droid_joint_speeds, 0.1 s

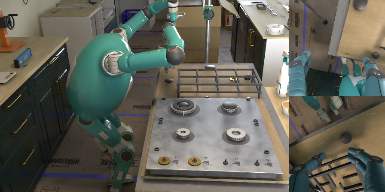R joints 120 58 -62 122 110 -99 35, 376 -85 123, 0 -2 -100, 52 85 -1, 55, tips 0 -37 145, 12 35 146, -12 36 146. L joints 121 78 -54 104 -66 115 -29, 446 242 231, 0 1 -100, 0 -100 -1, 126, tips 0 75 145, 12 -74 147, -12 -74 147. Torso joints 386. Base. Camera 147 -1885 868, 4 89 -45, 100 -7 -5

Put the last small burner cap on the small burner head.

[-0.18, -0.45, -0.27, 0.00, -0.48, 0.22, 0.21, 0.55, 0.000, 0.000, 0.000, 0.000, 0.000, 0.000, 0.000, 0.000, 0.000, 0.00, 0.01, 0.00, 0.00, 0.00, 0.00, -0.01, 0.00, 0.000, 0.000, 0.000, 0.000, 0.000, 0.000, 0.000, 0.000, 0.000, 0.000, 0.000, 0.000, 0.00]
